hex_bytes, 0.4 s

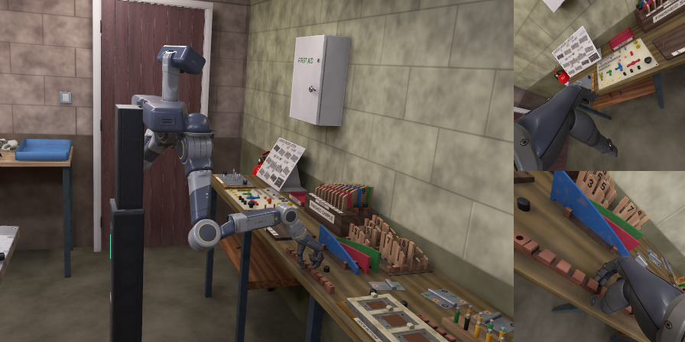R 236 692 1593, 0 100 0, 94 0 34, 26, tips 15 26 124, 24 68 125, 6 68 125, -10 40 66, -21 40 59. L -349 422 2376, -1 100 0, -81 -1 -58, 96, tips 15 12 123, 21 -106 124, 4 -106 125, -13 -107 122, -28 -104 102. Base. Camera 710, 2 22 98, 100 -7 0

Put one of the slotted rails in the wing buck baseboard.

800800800800800800D2C8018438007FD7C47FE8007BE7FF800800800800800800800800800800800800000800800800800800800800800800800800800800800800800800800
